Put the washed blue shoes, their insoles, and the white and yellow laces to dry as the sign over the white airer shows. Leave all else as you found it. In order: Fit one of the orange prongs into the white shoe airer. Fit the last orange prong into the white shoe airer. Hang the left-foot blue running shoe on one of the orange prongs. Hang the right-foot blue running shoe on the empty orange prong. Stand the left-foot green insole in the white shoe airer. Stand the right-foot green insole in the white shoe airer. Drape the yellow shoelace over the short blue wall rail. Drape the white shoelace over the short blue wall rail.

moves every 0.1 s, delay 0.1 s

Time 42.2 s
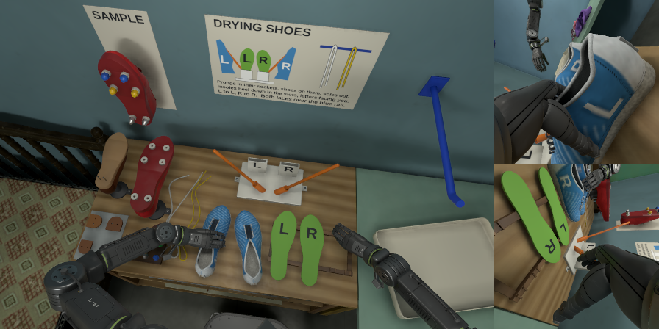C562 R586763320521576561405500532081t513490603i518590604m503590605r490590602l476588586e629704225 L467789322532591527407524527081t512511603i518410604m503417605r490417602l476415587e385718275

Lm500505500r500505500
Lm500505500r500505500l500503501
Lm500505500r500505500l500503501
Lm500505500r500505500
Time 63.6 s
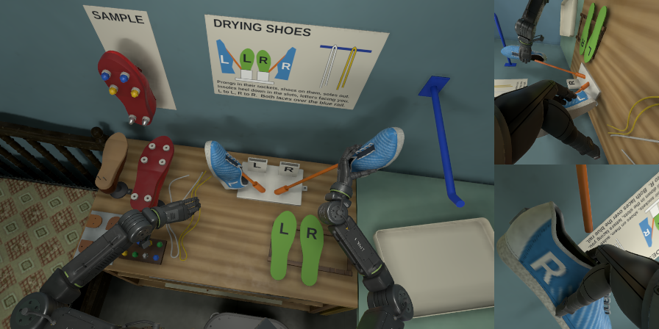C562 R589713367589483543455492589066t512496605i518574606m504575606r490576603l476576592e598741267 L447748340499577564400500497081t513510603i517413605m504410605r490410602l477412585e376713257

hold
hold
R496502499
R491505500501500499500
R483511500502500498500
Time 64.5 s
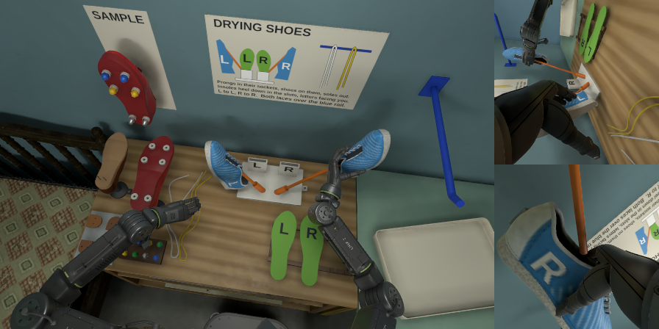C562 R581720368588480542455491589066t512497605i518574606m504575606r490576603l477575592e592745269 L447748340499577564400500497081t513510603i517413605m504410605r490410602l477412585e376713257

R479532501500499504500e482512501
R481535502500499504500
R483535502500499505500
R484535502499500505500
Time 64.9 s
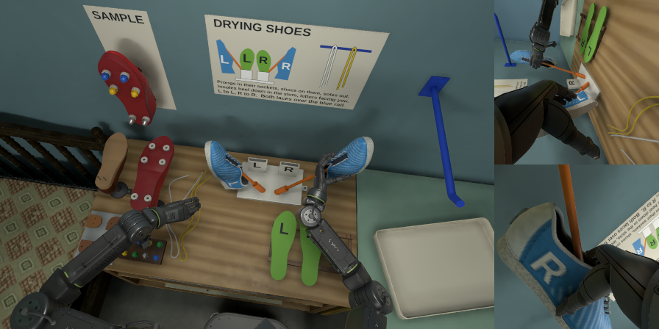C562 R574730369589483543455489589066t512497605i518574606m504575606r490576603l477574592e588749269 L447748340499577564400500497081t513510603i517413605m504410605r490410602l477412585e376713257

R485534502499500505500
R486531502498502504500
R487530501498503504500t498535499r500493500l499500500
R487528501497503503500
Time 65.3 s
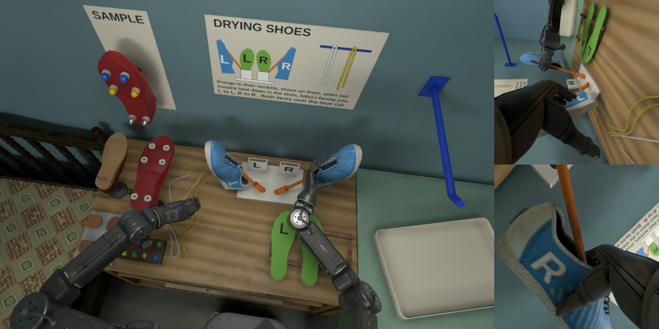C562 R569742370590488543456487589066t512497605i518574606m504575606r490576603l477574592e581752269 L447748340499577564400500497081t513510603i517413605m504410605r490410602l477412585e376713257

R487526501497503503500
R488525501497503503500
R490523500498504503500
R492518500
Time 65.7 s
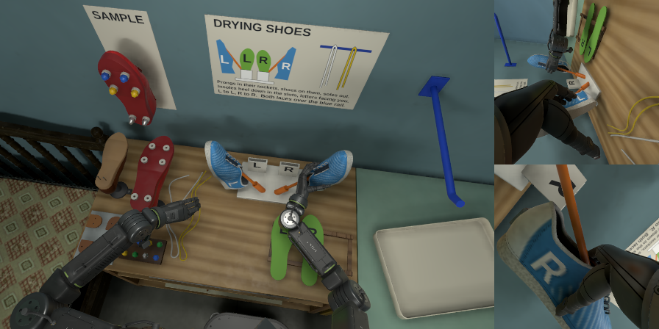C562 R564753371592493539461489591066t512497605i518574606m504576606r490576603l476575592e572755270 L447748340499577564400500497081t513510603i517413605m504410605r490410602l477412585e376713257

R494513499499502502500
R498507499499501501500
R500503499
hold
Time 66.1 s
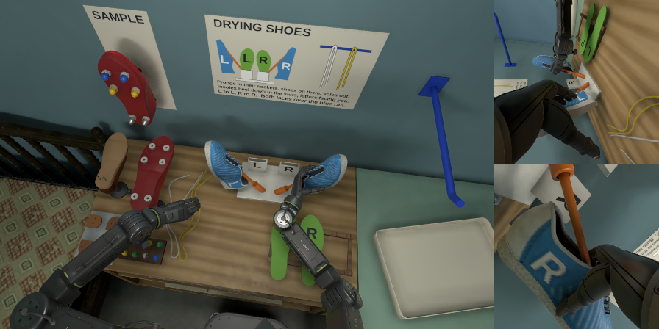C562 R562758371593495537463489592066t512497605i518574606m504576606r490576603l476575592e570755270 L447748340499577564400500497081t513510603i517413605m504410605r490410602l477412585e376713257

hold
Rt499526501i500494500m500492500r500495500l501500500
Rt499509501i500498500m500497500r500498500l501500500
Rt500499500i500501500m500501500r500501500l500501500
Ri500501500m500501500r500501500l499501500
Rt499500500i500502500m500502500r500502500l499502499
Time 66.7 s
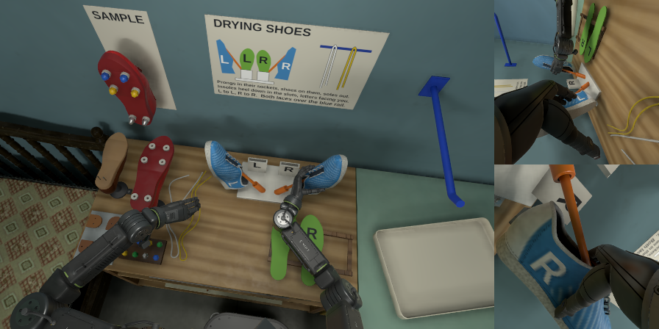C562 R562758371593496537463490592071t513493604i518576606m504577606r490577603l476576591e570755271 L447748340499577564400500497081t513510603i517413605m504410605r490410602l477412585e376713257

Rt499500500i500502500m500502500r500503500l499502499
R500499499t499500500i500507500m500507500r500508500l500506497
Rt498499499i500510499m500512499r500510500l499512494
Rt498499499i500510498r500508499l499513494
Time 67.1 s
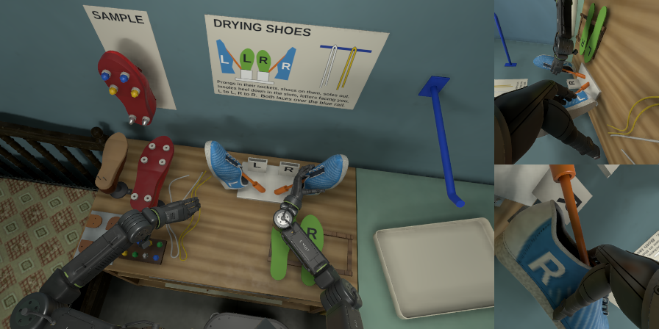C562 R562758371593496537463490592078t514491604i518582606m504582606r490583603l477577591e570755270 L447748340499577564400500497081t513510603i517413605m504410605r490410602l477412585e376713257

Rt498499500i500510497m500506500r500505499l500509496
Rt498499500i500507497
Ri500501499
Ri500497501
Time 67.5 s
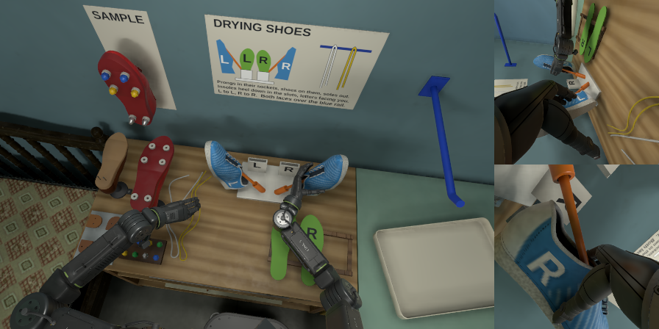C562 R561758371593496537463490592081t512488603i518591603m504590606r490590602l477588586e569755271 L447748340499577564400500497081t513510603i517413605m504410605r490410602l477412585e376713257

Ri500498501
Rt499502501
Rt499503501
R501499498
R500499498t499504501
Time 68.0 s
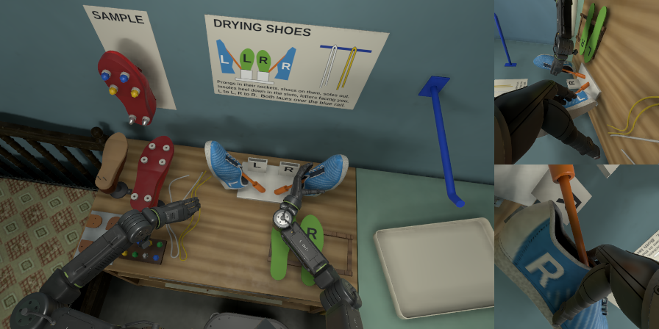C562 R561758371593496537463490592081t513488603i518589604m504590606r490590602l477588586e569755271 L447748340499577564400500497081t513510603i517413605m504410605r490410602l477412585e376713257

R497499497
R491499496
R484498493
R476498491t499504501
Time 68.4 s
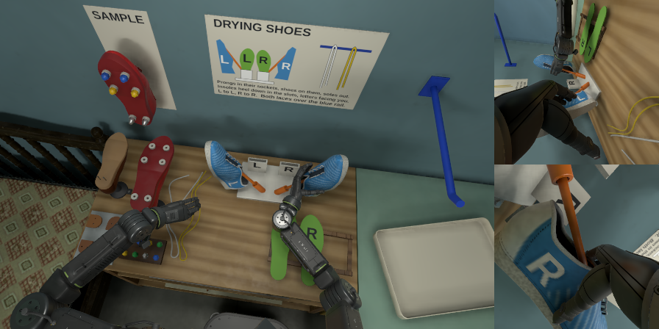C562 R560758371593496537463490592081t512489603i518590604m504590606r490590602l477588586e568756270 L447748340499577564400500497081t513510603i517413605m504410605r490410602l477412585e376713257

R470499489501499501500t500502500e486502502
R467501487502498502500t501499500
R468503486503496504500
R474506486501493507500t501498500
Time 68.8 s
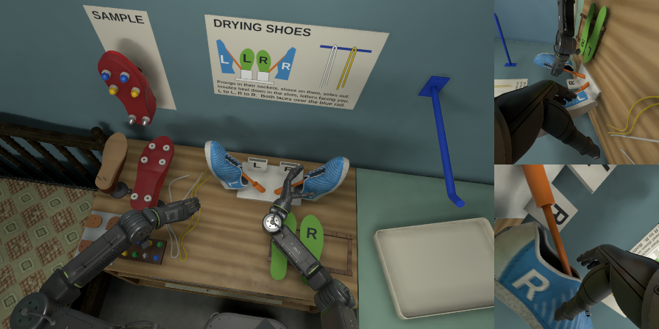C562 R549758367592496538462488592081t512491603i518589604m504590606r490590602l477588586e563757270 L447748340499577564400500497081t513510603i517413605m504410605r490410602l477412585e376714257

R482507487499489510500
R490508488496486512500
R496507488494485512500
R498507487492485512500
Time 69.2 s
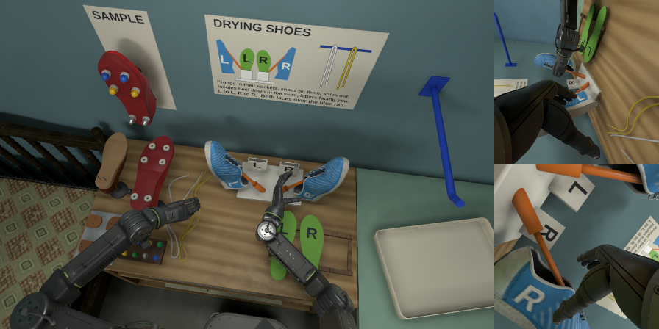C562 R543761363587508549452485586081t513489603i518589604m504590606r490590602l477588586e567760265 L447748340499577564400500498081t513510603i517413605m504410605r490410602l477412585e376714257

R499507486491484512500
R499507483490484512500
R500507481489484512500
R500506479488485511500
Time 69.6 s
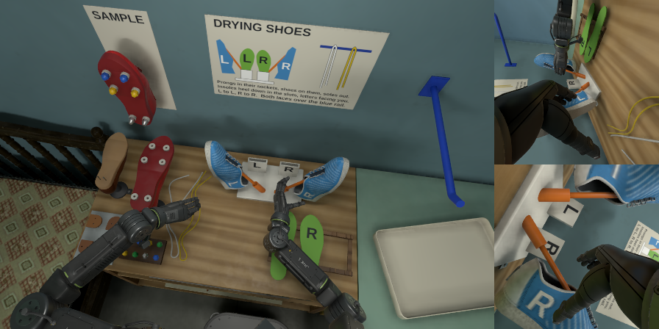C562 R542764359574525563439486578081t513489603i518589604m504590606r490590602l477588586e576761259 L447748340499577564400500498081t513510603i517413605m504410605r490410602l477412585e376714257

R500506477488485510500
R500506476487485510500
R499506475486486510500
R499506474484487509500
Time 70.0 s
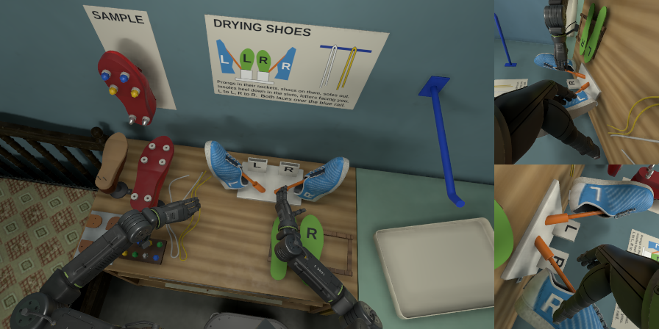C562 R541767352557543570427489567081t513489603i518589604m504590606r490590602l477588586e587759254 L447748340499577564400500498081t513510603i517413605m504410605r490410602l477412585e376714257

R498506474483488508500
R498506475482488507500
R497506476482489507500
R496506476482490507500
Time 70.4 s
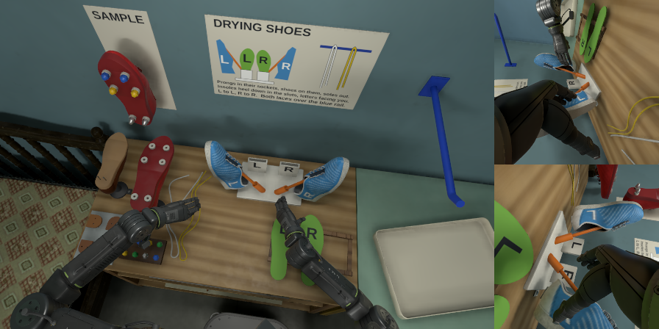C562 R539769344544559567419493559081t513489603i518589604m504590606r490590602l477588586e594755252 L447748340499577564400500498081t513510603i517413605m504410605r490410602l477412585e376714257

R495506477481490507500
R495505478480491507500
R496505480480491506500
R495506482480492506500
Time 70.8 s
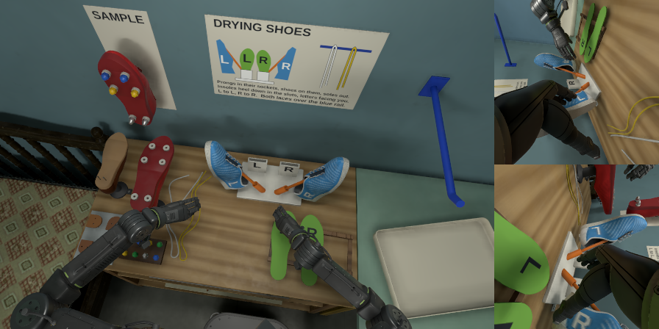C562 R537772335529578555412499548081t513489603i518589604m504590606r490590602l477588586e601749253 L447748340499577564400500497081t513510603i517413605m504410605r490410602l477412585e376714257

R495506483480492506500
R494506485479492506500
R494506486479493506500
R495507487480493506500e501490513
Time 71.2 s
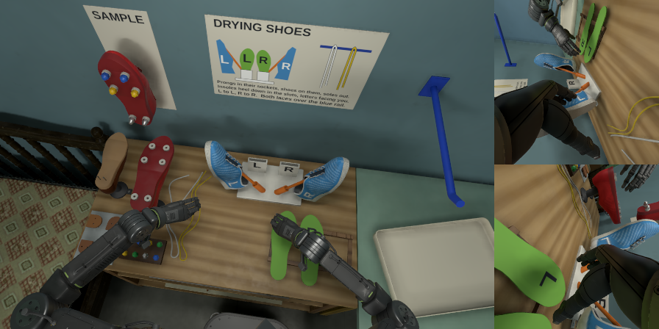C562 R534775329519591537408503539081t513489603i518589604m504590606r490590602l477588586e602745257 L447748340499577564400500497081t513510603i517413605m504410605r490410602l477412585e376714257

R495508488480493507500
R495508490479493507500
R495508491479493507500
R495509492479492507500
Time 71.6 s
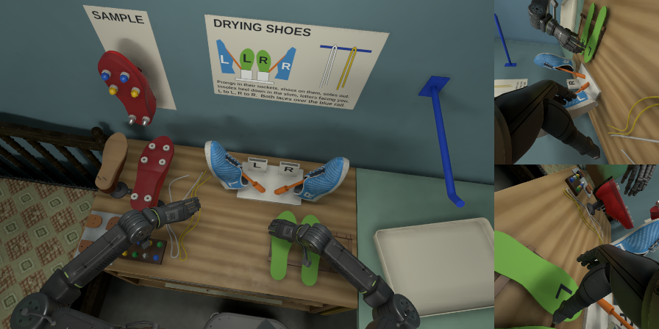C562 R532778324509598515405504530081t513489603i518589604m504590606r490590602l477588586e602743261 L447748340499577564400500497081t513510603i517413605m504410605r490410602l477412585e376714257

R497510494480492507500e492497514
R497511495481493507500e493493516
R499511497483493507500e494491517
R499509498486495506500e495492514
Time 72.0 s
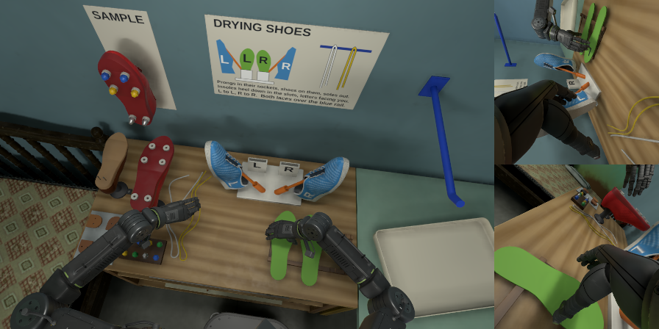C562 R530782322502600495402503522081t513489603i518589604m504590606r490590602l477588586e600742264 L447748340499577564400500497081t513510603i517413605m504410605r490410602l477412585e376714257

R500506499491496504500e496494511
R500503499495498502500e497496506
R500501499498499501500
hold
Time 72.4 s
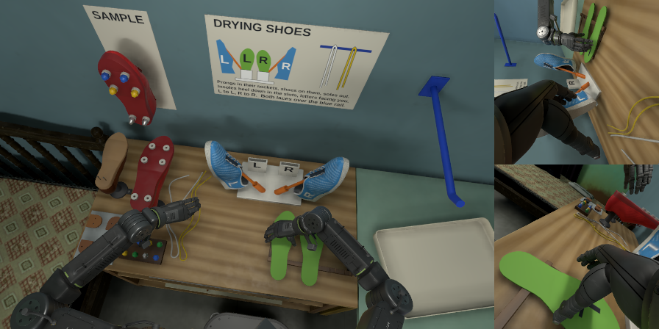C562 R530784321497598481401500516081t513489603i518589604m504590606r490590602l477588586e598740269 L447748340499577564400500497081t513510603i517413605m504410605r490410602l477412585e376713257

hold
hold
R502502499
R503506500
R503512500500501500500
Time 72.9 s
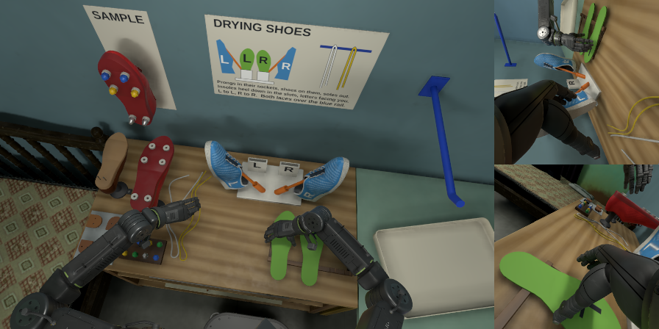C562 R530785321497598481401500516081t513489603i518589604m504590606r490590602l477588586e598740268 L447748340499577564400500497081t513510603i517413605m504410605r490410602l477412585e376713257

R503517500
R503520500501501500500
R502520499
R501516499
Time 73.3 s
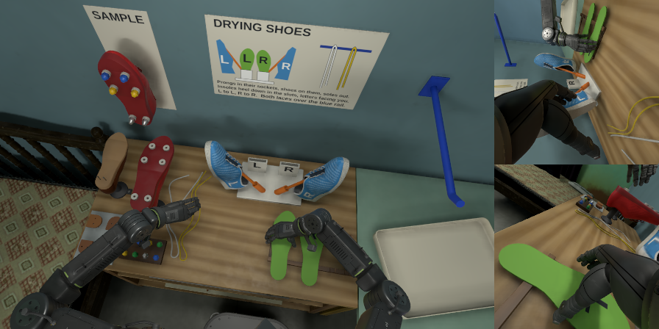C562 R531791322496598481401500517081t513489603i518589604m504590606r490590602l477588586e597742267 L447748340499577564400500497081t513510603i517413605m504410605r490410602l477412585e376713257

R501510499
R501505499
hold
hold
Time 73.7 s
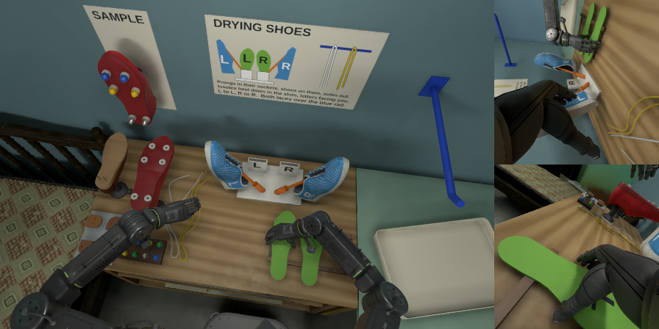C562 R531794322496598481401500517081t513489603i518589604m504590606r490590602l477588586e596743267 L447748340499577564400500497081t513510603i517413605m504410605r490410602l477412585e376713257

R500500499
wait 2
Rt500505501i500495501m500494499r500494500l500496502
Rt500511501i500489501m500488499r500489500l500492504
Rt500511501i500488501m500489500r500488500l500492504
Rt500512500i500489500m500488500r500489500
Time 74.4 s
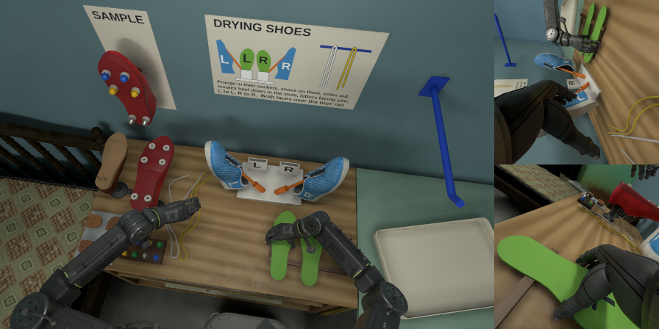C562 R531794322497598481401500517073t513496604i518581605m504582605r490583602l477583588e596743267 L447748340499577564400500497081t513510603i517413605m504410605r490410602l477412585e376713257

Rt499504501i500502500m500502500r500499500
Rt499509502i500502501m500503500r500499500
Rt498509502i500501501r500499500
Rt499512501i500495500m500497500r500498500l500496502
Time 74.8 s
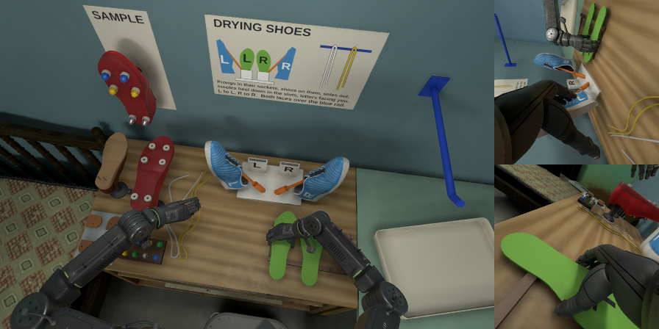C562 R531794322497598481401500517071t514497604i518580606m504581605r489582602l476580589e596743267 L447748340499577564400500497081t513510603i517413605m504410605r490410602l477412585e376713257

hold
Ri500496500l501500500
Rr501496501l501499500
hold
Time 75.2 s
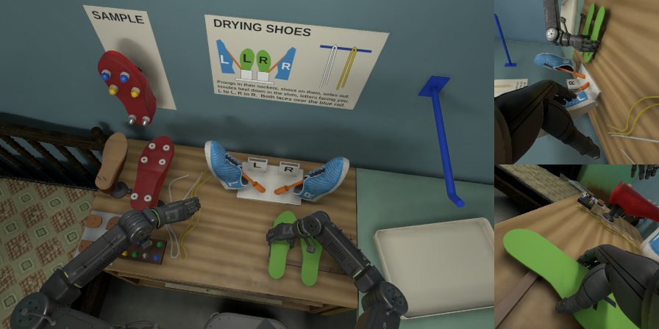C562 R531794322497598482401500517067t514500605i518579605m504580605r489582602l476580590e596743267 L447748340499577564400500497081t513510603i517413605m504410605r490410602l477412585e376713257

hold
Rr500497500l500499501
hold
hold
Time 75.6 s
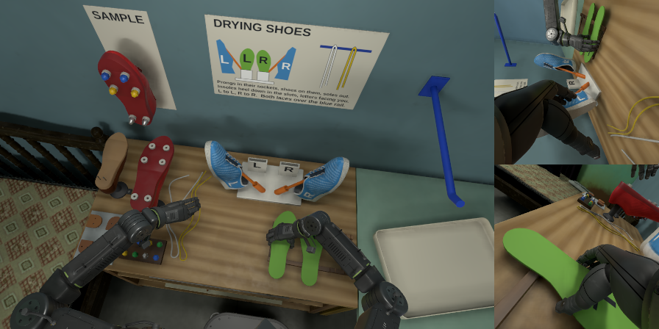C562 R531794322497598482401500517067t514500605i518579606m504580605r489582602l477578591e596743267 L447748340499577564400500497081t513510603i517413605m504410605r490410602l477412585e376713257

R500495499l500501500
R500490499l500498501
R500482499502500499500l500501500
R499476500504500499500l499500500
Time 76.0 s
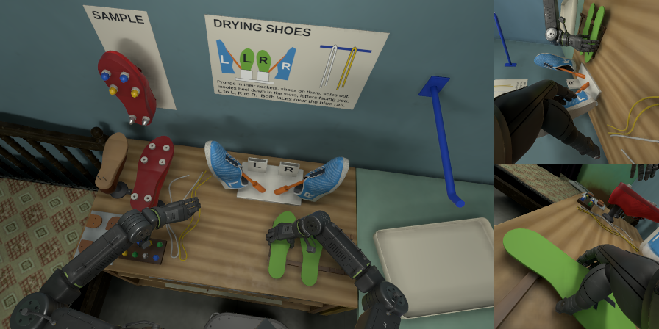C562 R531793322497598481401500517067t514500605i518579606m504580605r489582602l477579590e596743267 L447748340499577564400500497081t513510603i517413605m504410605r490410602l477412585e376713257

R498472503509500498500
R497471507514500498500
R495472512519500497500
R493471518521500497500
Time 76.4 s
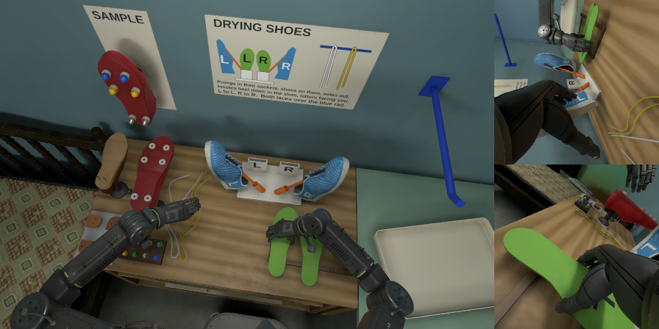C562 R530784324499600493401500517067t514500605i518579606m504580605r489582602l476579590e600740267 L447748340499577564400500497081t513510603i517413605m504410605r490410602l477412585e376713257

R491469525522500497500
R489467532522500497500
R488465537522499497500
R486464541522499497500
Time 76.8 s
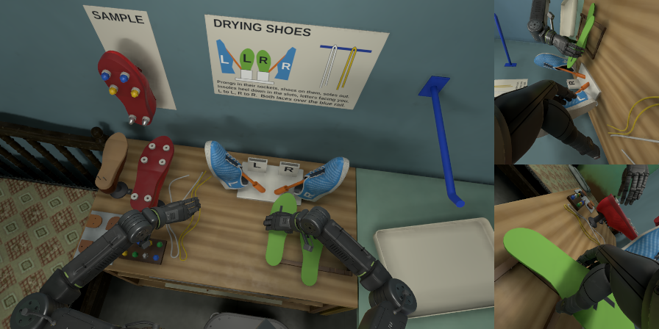C562 R528775332503599515401500517067t514500605i518579606m504580605r489582602l476579590e599737269 L447748340499577564400500497081t513510603i517413605m504410605r490410602l477412585e376714257

R486464544522500497500
R485464545521500497500
R486465546521500497500
R486466547521500497500
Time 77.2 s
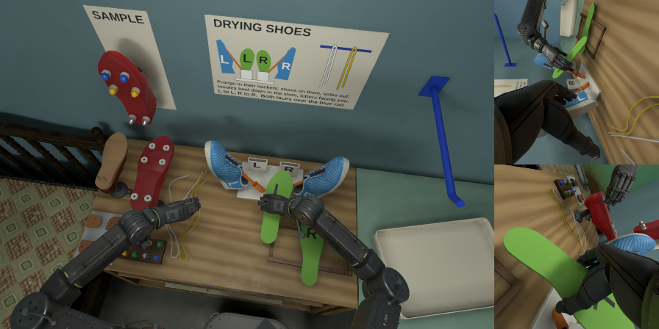C562 R522761350507590542401499517067t514500605i518579606m504580605r489582602l476579590e592733279 L447748340499577564400500497081t513510603i517413605m504410605r490410602l477412585e376713257

R486467548521500497500
R485468549521500497500
R485469550522499496500
R486471551522499496500
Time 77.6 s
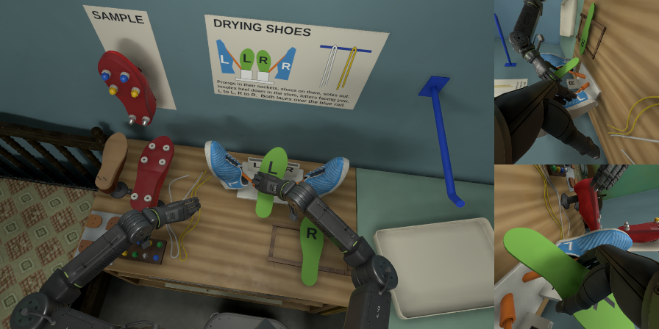C562 R517749368510577563401499516067t514500605i518579606m504580605r489582602l476579590e584729286 L447748340499577564400500497081t513510603i517413605m504410605r490410602l477412585e376713257

R487473550523500496500
R488476547523500497500
R489481543523500497500
R491485539523499496500t498509501i500496501r501497501l500501500
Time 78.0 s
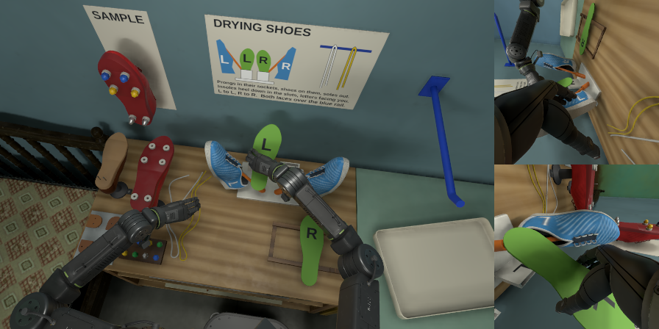C562 R513741384512561578401499515067t514500605i518579606m504580605r489582602l476579590e577726291 L447748340499577564400500497081t513510603i517413605m504410605r490410602l477412585e376713257

R493491533523500496500
R496496527522500497500
R498500520519500497500r501498500l500502499
R500503512515500498500
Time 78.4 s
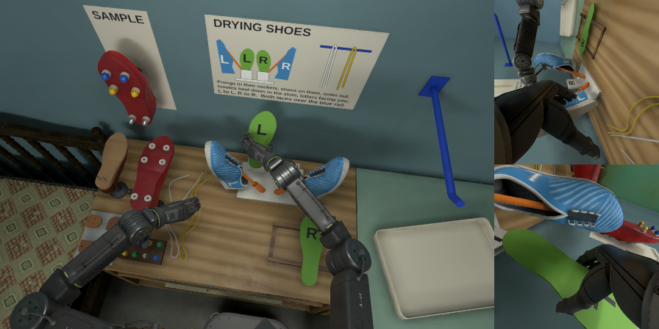C562 R510736398514535593401500515067t513499605i518579606m504580605r489582602l476580590e568726293 L447748340499577564400500497081t513510603i517413605m504410605r490410602l477412585e376713257

R500503506510500499500
Rt500509500l500503499
Rl500496502
Ri499496500l500501499
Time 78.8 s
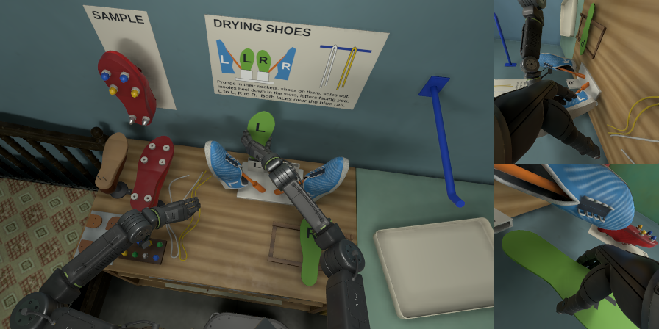C562 R510736401514525596401499515067t513500605i518579606m504580605r490583602l477583589e566728293 L447748340499577564400500497081t513510603i517413605m504410605r490410602l477412585e376713257

Rt501508501l500499500
hold
Rt501509501l500499500
hold
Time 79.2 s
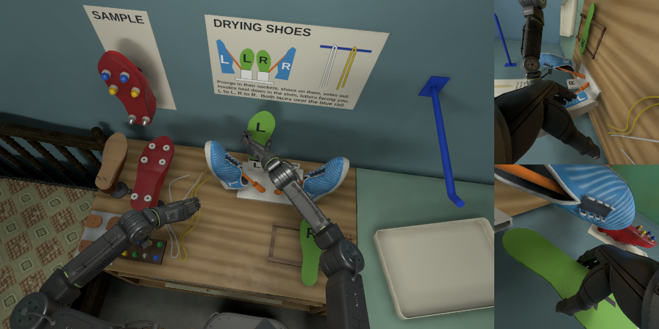C562 R510736401514524596401499515067t514499605i517579606m504580605r490582602l477579590e566728293 L447748340499577564400500497081t513510603i517413605m504410605r490410602l477412585e376713257

hold
R502499498
hold
hold
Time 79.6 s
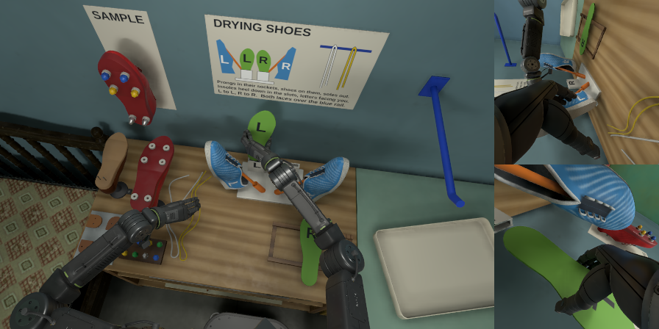C562 R510736401514524596401499515067t515499605i517579606m504580605r490582602l477578591e566728293 L447748340499577564400500497081t513510603i517413605m504410605r490410602l477412585e376713257

Rt498509501i500495501r500497500l499502499
hold
hold
R501501498502500499500
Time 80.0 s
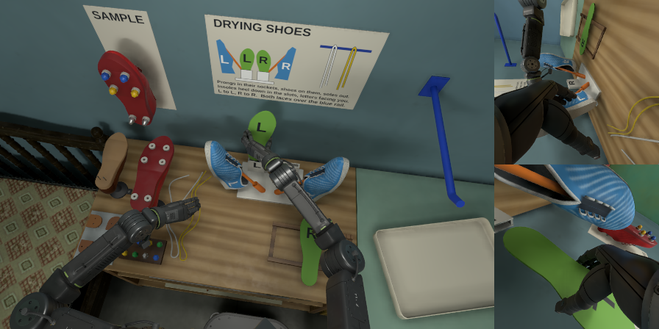C562 R510737401514525596401499515067t514499605i517578606m504580605r489582602l477578591e566728293 L447748340499577564400500497081t513510603i517413605m504410605r490410602l477412585e376713257

R501503498503500498500
R502506497506500496500
R503508497508500495500
R503509497508500495500
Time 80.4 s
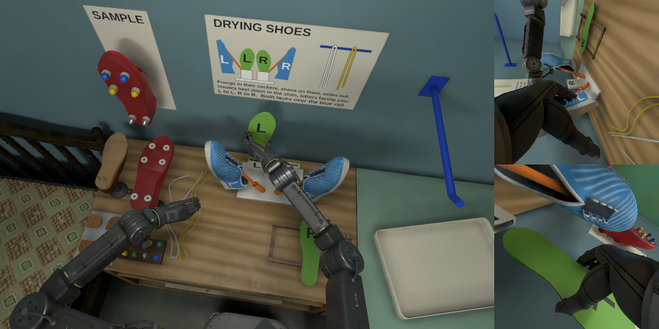C562 R510738400515520597401502515067t514499605i517578606m504580605r489582602l477578591e566731291 L447748340499577564400500497081t513510603i517413605m504410605r490410602l477412585e376713257

R502510497507500496500
R502510498
R501511498
R501509498501500500500
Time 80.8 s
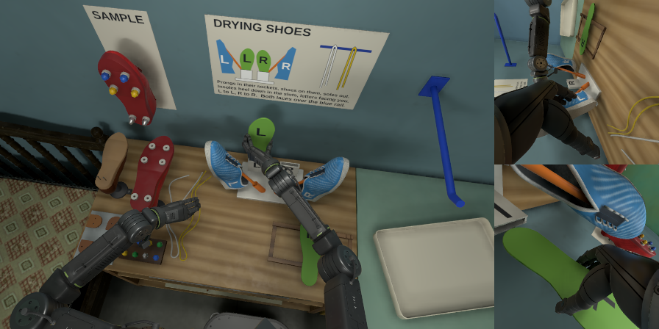C562 R511741400515512598401505515067t514499605i517578606m504580605r489582602l477578591e565734290 L447748340499577564400500497081t513510603i517413605m504410605r490410602l477412585e376713257

R501508498
hold
R501501499
hold
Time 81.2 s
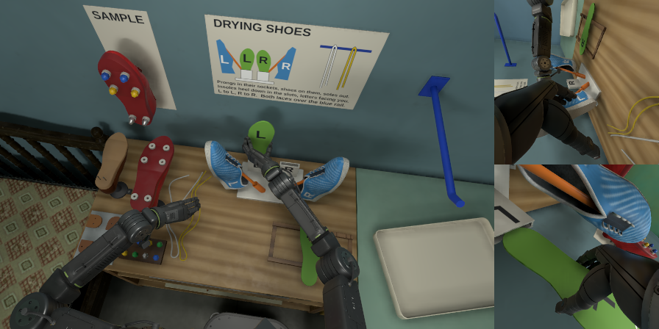C562 R511744400515512598401505515067t514499605i517578606m504580605r489582602l477578590e564735289 L447748340499577564400500497081t513510603i517413605m504410605r490410602l477412585e376713257

hold
R501503498
R500509497501500500500
R500518496502500500500
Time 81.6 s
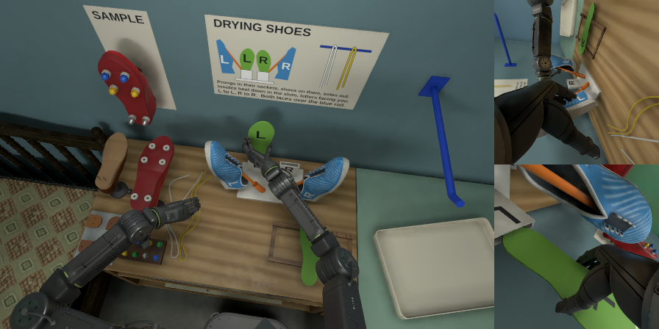C562 R511745400515511598401505515067t514499605i517578606m504580605r489582602l477579590e564736289 L447748340499577564400500497081t513510603i517413605m504410605r490410602l477412585e376713257

R499524496
R499527496
R499527497501500500500
R501528498
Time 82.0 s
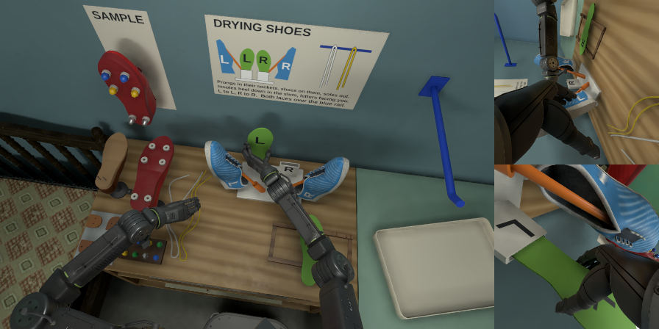C562 R510753399515510598401505515067t514499605i517578606m504580605r489582602l477579590e562739287 L447748340499577564400500497081t513510603i517413605m504410605r490410602l477412585e376713257

R501527498
R501522498
R501517498
hold
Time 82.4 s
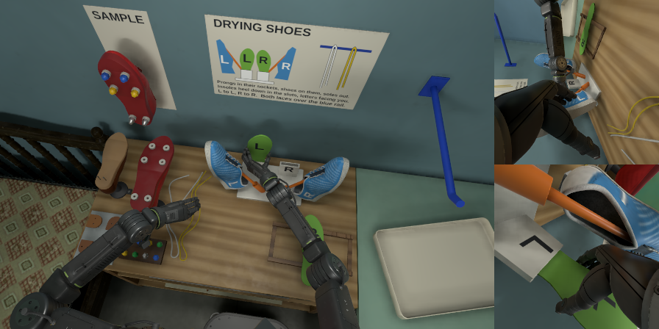C562 R510762399515509598401505515067t514499605i517578606m504580605r489582602l477579590e558741286 L447748340499577564400500497081t513510603i517413605m504410605r490410602l477412585e376713257

hold
hold
hold
Rt500505500i500498500m500499500r500498500
R501499498t499500500i500499500m500499500r500499500l500500501
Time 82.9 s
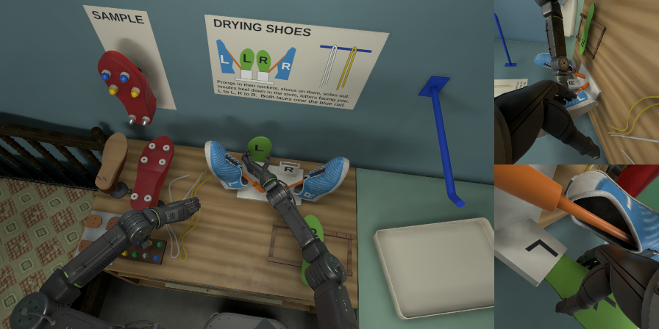C562 R510763399515509598401505515068t514499605i517578606m504580605r489582602l477579590e557741286 L447748340499577564400500497081t513510603i517413605m504410605r490410602l477412585e376713257

Rt500499500i500501500m500501500r500501500l500501500
Rt500499500i500502500m500502500r500502500l500502499
Rt500499500i500503500m500503500r500503500l500501500
Rt500498500i500503500m500503500r500503500l500503499
